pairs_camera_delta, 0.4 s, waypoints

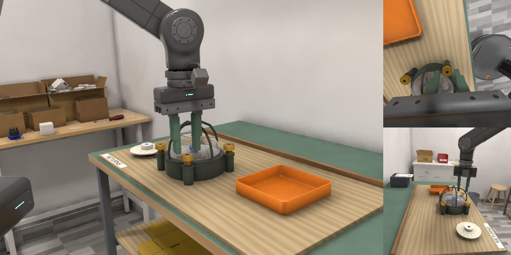R -10 36 708, 4 97 24, -90 14 -41, 31. Camera 298, -5 -97 -24

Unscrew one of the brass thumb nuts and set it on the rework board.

position x=-1 y=+5 z=+1 rotation rx=+2.5 ry=+52.9 rz=+12.9
